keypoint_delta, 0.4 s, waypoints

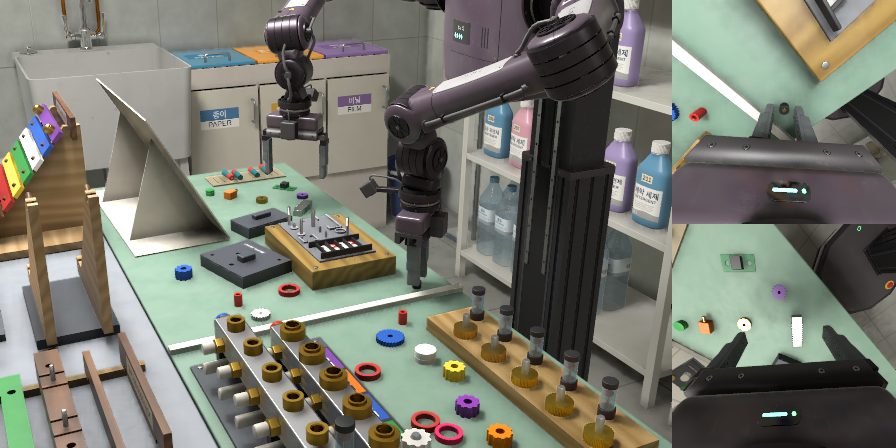R -85 532 1666, 0 100 0, 95 0 -30, 110. L 138 587 1262, 0 100 0, 40 0 92, 28. Base. Camera 613, 0 37 93, 100 0 0

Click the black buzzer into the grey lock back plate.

R500500500 L501509500498499500499499500 B500500500
